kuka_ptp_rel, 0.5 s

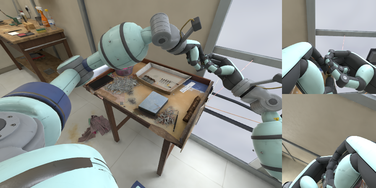R joints 43 9 -37 91 -79 32 -138, 563 124 316, -34 91 25, 94 34 3, 0, tips 17 38 106, 19 51 108, 6 44 64, -10 42 57. L joints 68 48 -49 119 57 -72 85, 567 113 281, 13 -61 -78, -99 -16 -4, 1, tips 19 -34 106, 19 -56 108, 7 -45 64, -10 -42 58. Torso joints 317. Camera 115 50 519, 59 45 -67, 60 -80 -1

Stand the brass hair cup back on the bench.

R: GRIP(7.4)
R: SET_thumb({thumb_x -0.8, thumb_y -9.2, thumb_z 2.2})
R: SET_index({index_x -2.0, index_y 12.1, index_z 0.1})
R: SET_middle({middle_x 0.0, middle_y -0.1, middle_z 4.0})
R: SET_ring({ring_x 0.0, ring_y -0.2, ring_z 4.6})
L: GRIP(0.4)
